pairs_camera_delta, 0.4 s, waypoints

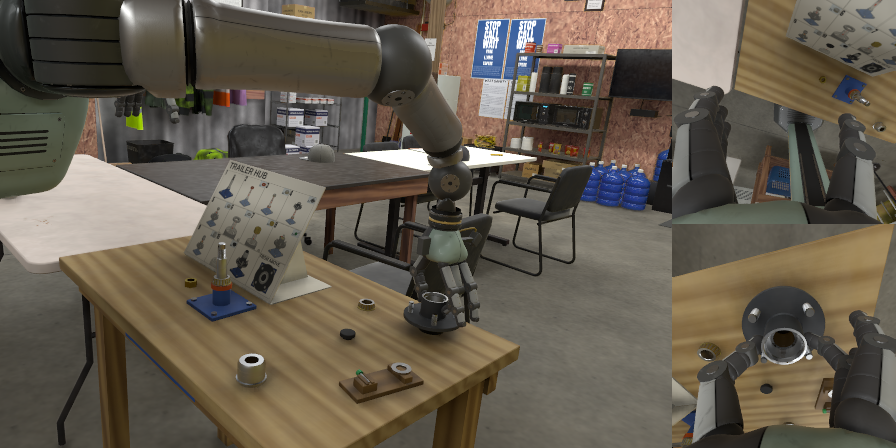R 188 146 1002, -7 96 26, 58 25 -78, 42, tips 0 -31 144, 23 78 144, 0 29 146, -23 87 141. L -410 -245 1160, -7 96 27, 86 19 -48, 126, tips 0 76 145, 23 -74 147, 0 -74 147, -23 -74 147. Base. Camera 459, 6 -96 -27

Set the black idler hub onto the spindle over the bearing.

R: position x=-122 y=-92 z=-7 rotation rx=+0.5 ry=-1.7 rz=-0.8 grip=-15 thumb thumb_x=+0 thumb_y=+32 thumb_z=-13 index index_x=+0 index_y=+0 index_z=+0 middle middle_x=+0 middle_y=-46 middle_z=-24 ring ring_x=+0 ring_y=+0 ring_z=+0 | L: position x=-1 y=+0 z=-1 rotation rx=+0.0 ry=+0.0 rz=-0.1 | base forward=+0 left=+0 turn_left=+0.0
